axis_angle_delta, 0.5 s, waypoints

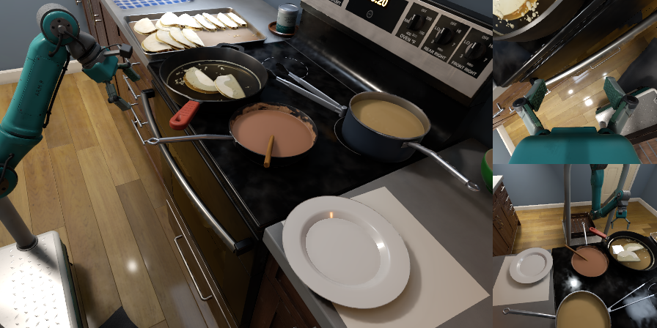R 760 73 926, 54 -9 -84, -51 -83 -24, 96. Camera 608 -725 1436, 41 59 -70, 86 -49 9

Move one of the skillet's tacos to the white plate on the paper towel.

position: 12.0 -0.3 10.6; rotation: 0.22 -0.50 -0.84 19.7
